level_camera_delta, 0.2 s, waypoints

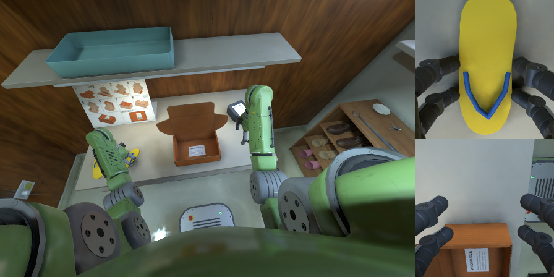R 184 602 385, 0 100 0, 15 0 -99, 70, tips 18 -43 146, 18 43 146, -18 44 147, -18 -43 146. L -470 771 312, 0 100 0, -90 0 43, 51, tips 19 35 146, 18 -32 146, -18 -34 146, -18 37 146. Base. Camera 785, 0 86 51, 100 0 0

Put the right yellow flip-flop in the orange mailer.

R500500500500500500501t500500500i500501500m500500500r500500500 L500493499500500500485t500496499i500507499m500506499r500492499 B500500500
